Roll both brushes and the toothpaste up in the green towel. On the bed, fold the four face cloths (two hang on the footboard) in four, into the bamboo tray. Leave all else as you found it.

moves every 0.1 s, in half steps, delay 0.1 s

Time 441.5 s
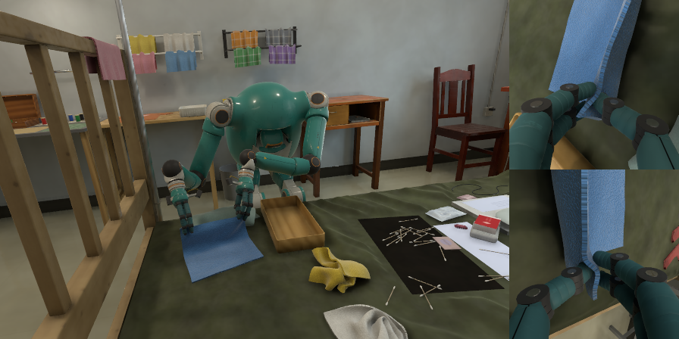C518 R434620472528578443534437430000t500491647i512507648m488506648e420610570 L479620494485577438441543568000t500506646i512494647m488492648e554595558

R501488465513494506500 L499486468505498503500
R503492465515496508500 L499492468507500503500
R505500467515498508500 L504500469508502503500
R510508468515498508500 L508510471508502503500
R512516470515498508500 L512518472507504505500
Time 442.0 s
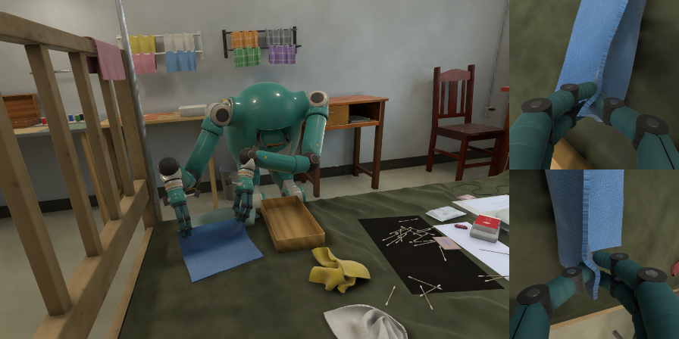C518 R435619465525585454540447425000t500491647i512507648m488506648e418605557 L479619487483580442440538570000t500506646i512494647m488492648e552592555

R514522474515500508500 L516522471507504505500
R518526473513500508500 L518528473507504505500
R518528473513500508500 L520530473507504503500
R518530471515500508500 L520530473508504503500
R518526471515500508500 L518526471507504505500
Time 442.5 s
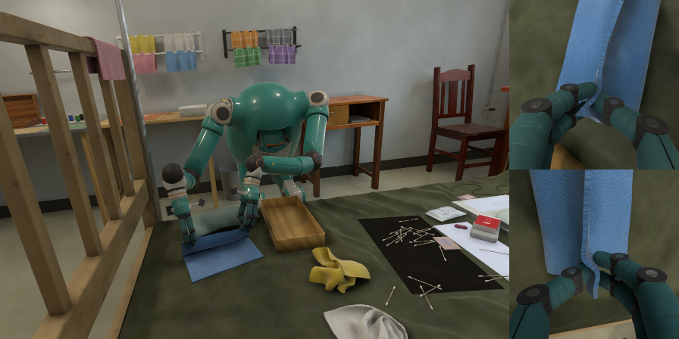C518 R439626457518593467544463418000t500491647i512507648m488506648e423600543 L483627479478583449442531575000t500506646i512494647m488492648e555591553

R518524471515500508500 L518524471507504505500
R518522471513500508500 L518522471507504503500
R516520471513500508500 L516520471507504503500
R516520469513500506500 L516520471507504503500e506482485
R518520469513500506500 L516520471505504503500
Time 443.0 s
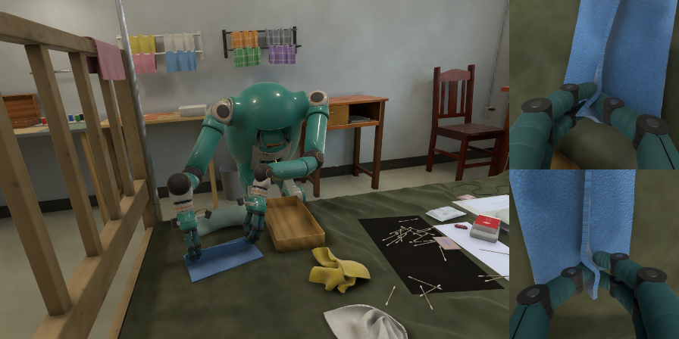C518 R443632450511597479546476414000t500491647i512507648m488506648e428595534 L487632472473585455443524579000t500506646i512494647m488492648e556588551

R516518473513500506500 L516518473505504503500
R513514476511500506500 L513516478505502503500
R509510480507500505500 L510512482504502501500
R508506487505500503500 L506508487
hold
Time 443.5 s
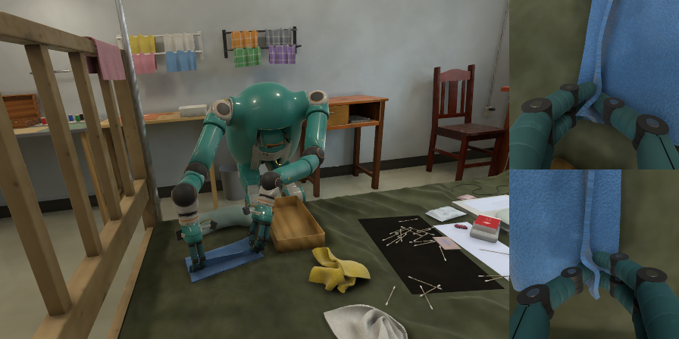C518 R447637443506599490547489412000t500491647i512507648m488506648e437586522 L491637465470586460445519582000t500506646i512495647m488492648e555583547

L502500500500500502500
R500502500
hold
R500500500
hold
